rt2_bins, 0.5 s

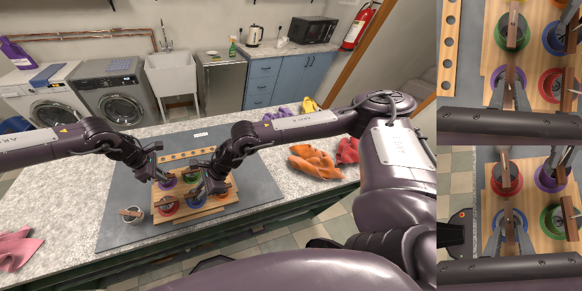R 385 -21 82, 0 50 -87, 100 1 0, 26. L 489 110 82, 0 -34 -94, -100 0 0, 15. Base. Camera 133 -21 598, 65 -18 -73, -26 -96 0

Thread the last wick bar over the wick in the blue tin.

0 128 125 141 127 127 128 103 128 127 142 128 128 128 194 128 128 128
